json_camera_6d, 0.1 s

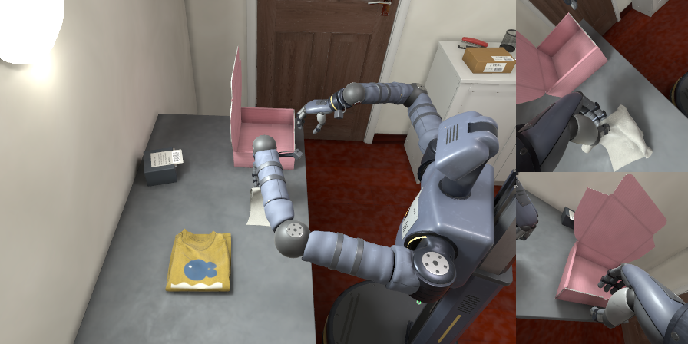R 185 -161 1466, -17 65 74, -91 -39 14, 39, tips 15 20 124, 21 74 125, 4 74 125, -13 75 122, -28 76 109. L 35 58 1360, -3 90 43, -7 43 -90, 0, tips 17 -42 123, 22 -56 126, 4 -53 125, -13 -49 122, -28 -50 110. Base. Camera 1879, 1 -71 -70
{"right": {"position": [0.185, -0.161, 1.466], "rotation": [-0.378, 0.647, -0.662, -0.910, -0.390, 0.138], "gripper": 0.039, "thumb": [0.015, 0.020, 0.124], "index": [0.021, 0.074, 0.125], "middle": [0.004, 0.074, 0.125], "ring": [-0.013, 0.075, 0.122], "little": [-0.028, 0.076, 0.109]}, "left": {"position": [0.035, 0.058, 1.360], "rotation": [0.997, 0.056, -0.045, -0.065, 0.428, -0.901], "gripper": 0.000, "thumb": [0.017, -0.042, 0.123], "index": [0.022, -0.056, 0.126], "middle": [0.004, -0.053, 0.125], "ring": [-0.013, -0.049, 0.122], "little": [-0.028, -0.050, 0.110]}, "base": [0.000, 0.000, 0.000]}

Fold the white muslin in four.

{"right": {"position": [0.184, -0.161, 1.465], "rotation": [-0.378, 0.647, -0.662, -0.910, -0.390, 0.138], "gripper": 0.039, "thumb": [0.015, 0.020, 0.124], "index": [0.021, 0.073, 0.125], "middle": [0.004, 0.073, 0.125], "ring": [-0.013, 0.075, 0.122], "little": [-0.028, 0.076, 0.109]}, "left": {"position": [0.035, 0.058, 1.369], "rotation": [0.997, 0.056, -0.046, -0.066, 0.420, -0.905], "gripper": 0.000, "thumb": [0.017, -0.056, 0.117], "index": [0.020, -0.043, 0.121], "middle": [0.004, -0.050, 0.123], "ring": [-0.013, -0.050, 0.122], "little": [-0.028, -0.051, 0.110]}, "base": [0.000, 0.000, 0.000]}
